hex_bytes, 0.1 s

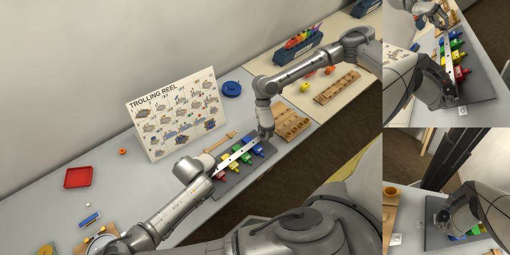R 323 879 595, 1 100 1, 15 1 -99, 24, tips 15 29 134, 26 70 135, 7 69 135, -11 45 61. L 59 879 393, -1 100 0, -60 0 -80, 24, tips 15 -28 134, 25 -68 135, 6 -67 135, -11 -45 62. Base. Camera 952, 0 81 58, 100 1 0

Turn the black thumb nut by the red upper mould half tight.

8057FF8027FE801A20E948008008008008008008008008008008008007F77FF7FF80D801A0BE99800800800800800800800800800800800800800800800
